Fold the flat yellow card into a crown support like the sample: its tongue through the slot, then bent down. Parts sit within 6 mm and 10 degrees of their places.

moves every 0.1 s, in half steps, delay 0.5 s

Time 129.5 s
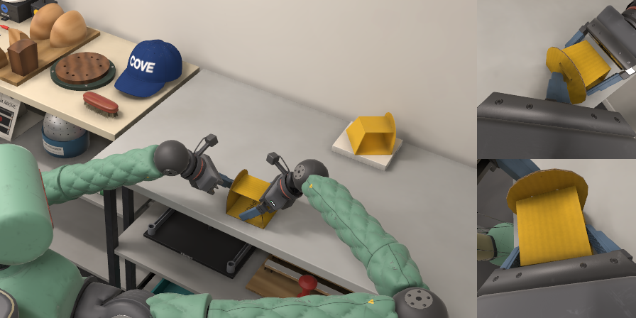C538 R529812592440574531546500589106e598754455 L517802600575560528535500406000e370830610

L462492510
L450488510
L448484506
L456484504
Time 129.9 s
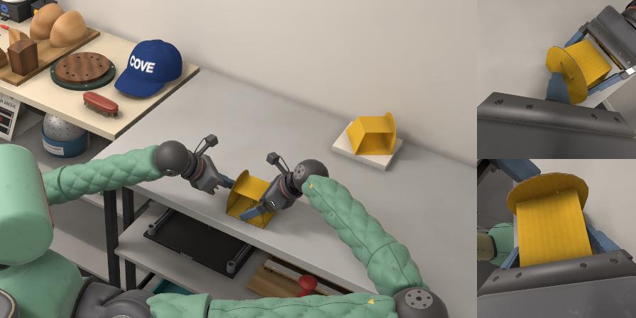C538 R529812592440574531546500589106e598754455 L517802600575560528535500406000e370830610

L468488500
L482492499
hold
L497496498
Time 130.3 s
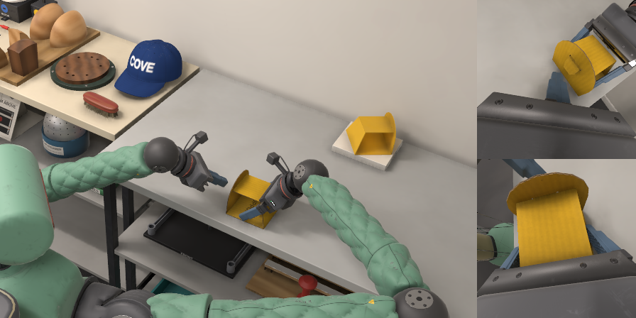C538 R529811592440574531546500589106e598754455 L511801601575560527534500406000e364831610

hold
hold
hold
hold
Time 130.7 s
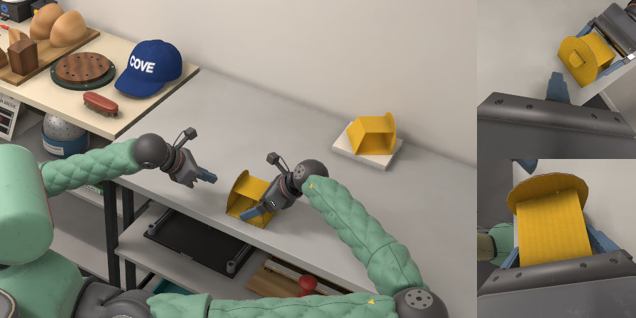C538 R529811592440574531546500589106e598754455 L504799602575560527534500406000e358831611

hold
L498498499
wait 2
R497508498499500497504 L488492497500500500540
R498504496 L473484495500500500540
R503492495 L451470492501500498540
R510478492500502500500 L435460487501500498540
R519456488 L426454487500500500540
R527440481502502501500 L428454485500500500540
R537430477502500501500 L442464489500500500540
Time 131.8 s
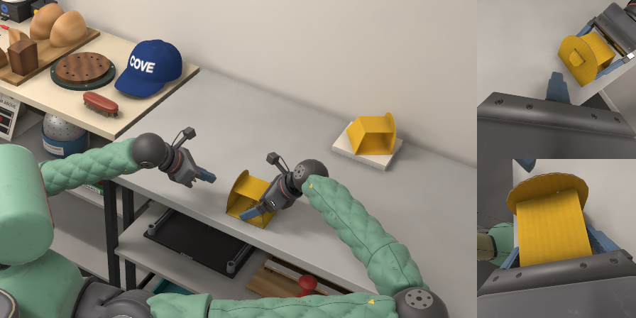C538 R529811592440574531546500589106e598754455 L502799602575560527535500406000e358830611

R541426473502500504500 L461478491500500500531
R546424474502500504500 L481488496
R546424474502500504500
R540430475502500504500
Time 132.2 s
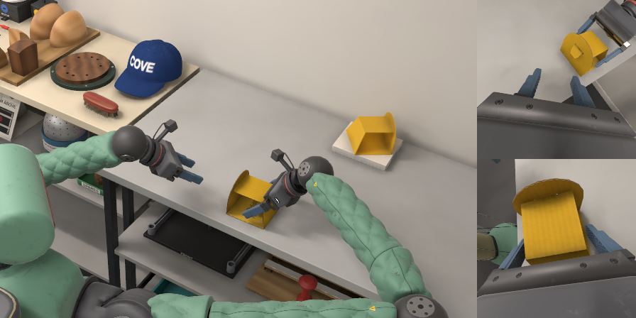C538 R532808591441574531547500588110e598756452 L492793600575560527534500406059e350828613

R532442477502500504500
R523458485501500503500
R513472489501498503500
R506484494
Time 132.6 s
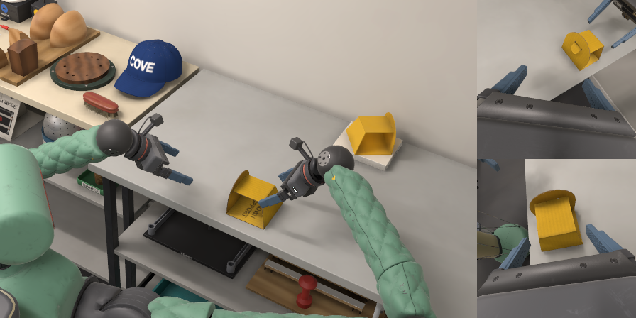C538 R542792585439572533547500588110e598762444 L483787598575560528535500406110e344826614

R502492497500500500500
hold
hold
hold
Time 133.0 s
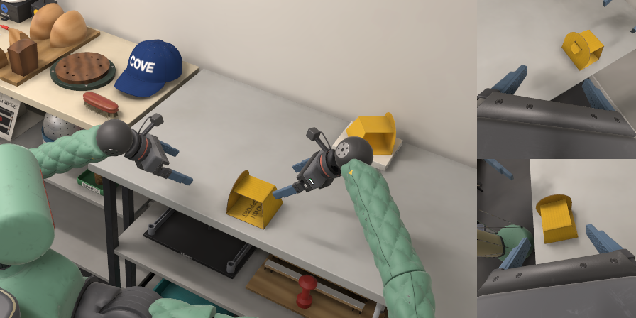C538 R548781582437570534547500588110e598766440 L483787598575560528535500406110e344826614

hold
hold
R497498498
hold
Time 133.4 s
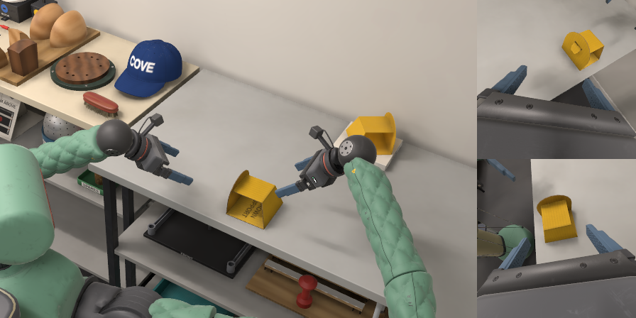C538 R549780582437570534547500588110e598767440 L483787598575560528535500406110e344826614

hold
hold
hold
hold
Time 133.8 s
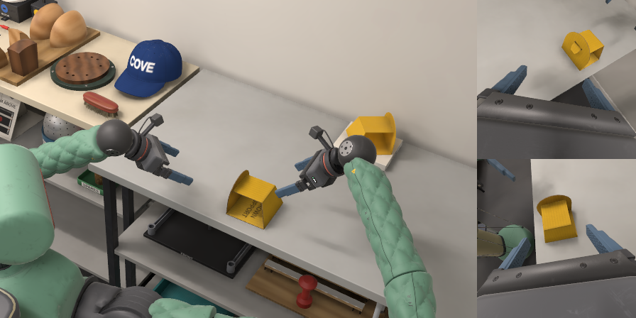C538 R549780582437570534547500588110e598767440 L483787598575560528535500406110e344826614

hold
hold
hold
hold
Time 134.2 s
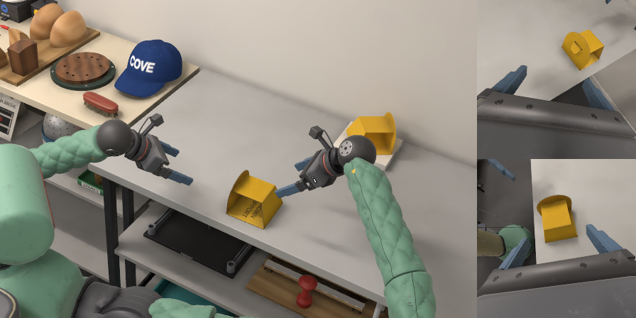C538 R549780582437570534547500588110e598767440 L483787598575560528535500406110e344826614

done
